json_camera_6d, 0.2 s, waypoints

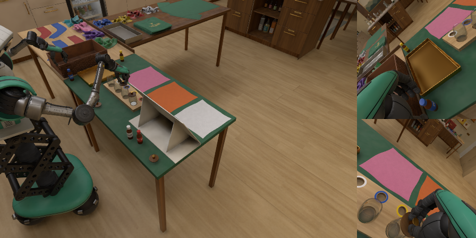R -348 -237 1432, -3 73 68, 74 -44 51, 5, tips 15 35 124, 24 54 126, 6 55 125, -10 43 56, -22 42 51. L -790 -380 1536, -2 72 70, -75 45 -49, 41, tips 15 -19 124, 21 -75 125, 4 -75 125, -12 -76 122, -27 -78 110. Base. Camera 1792, 2 -72 -69
{"right": {"position": [-0.348, -0.237, 1.432], "rotation": [-0.672, -0.521, 0.526, 0.740, -0.444, 0.505], "gripper": 0.005, "thumb": [0.015, 0.035, 0.124], "index": [0.024, 0.054, 0.126], "middle": [0.006, 0.055, 0.125], "ring": [-0.010, 0.043, 0.056], "little": [-0.022, 0.042, 0.051]}, "left": {"position": [-0.790, -0.380, 1.536], "rotation": [0.666, 0.532, -0.523, -0.745, 0.452, -0.490], "gripper": 0.041, "thumb": [0.015, -0.019, 0.124], "index": [0.021, -0.075, 0.125], "middle": [0.004, -0.075, 0.125], "ring": [-0.012, -0.076, 0.122], "little": [-0.027, -0.078, 0.110]}, "base": [0.000, 0.000, 0.000]}

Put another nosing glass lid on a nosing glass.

{"right": {"position": [-0.342, -0.229, 1.446], "rotation": [-0.670, -0.525, 0.525, 0.742, -0.449, 0.498], "gripper": 0.000, "thumb": [0.017, 0.046, 0.121], "index": [0.022, 0.047, 0.123], "middle": [0.006, 0.051, 0.123], "ring": [-0.010, 0.043, 0.056], "little": [-0.022, 0.041, 0.051]}, "left": {"position": [-0.790, -0.380, 1.535], "rotation": [0.666, 0.532, -0.523, -0.745, 0.452, -0.490], "gripper": 0.042, "thumb": [0.015, -0.018, 0.124], "index": [0.021, -0.074, 0.125], "middle": [0.004, -0.075, 0.125], "ring": [-0.012, -0.076, 0.122], "little": [-0.027, -0.078, 0.110]}, "base": [0.000, 0.000, 0.000]}
